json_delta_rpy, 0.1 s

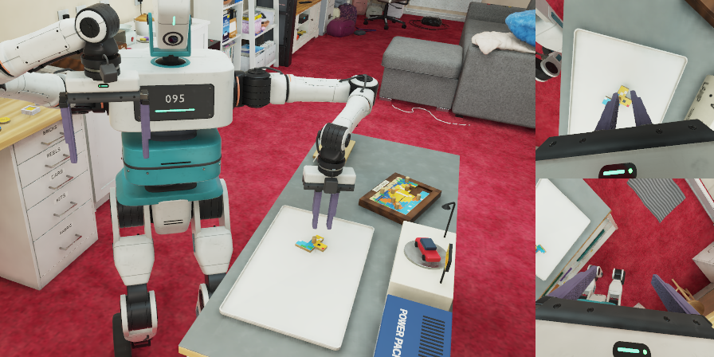R 410 -162 347, 0 0 -100, 0 -100 0, 128. L 347 364 62, 0 0 -100, 24 97 0, 28. Base. Camera 1351 -136 825, -82 28 -50, 28 96 7

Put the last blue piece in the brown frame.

{"left": {"position": {"x": 2.5, "y": -5.3, "z": -2.2}}}
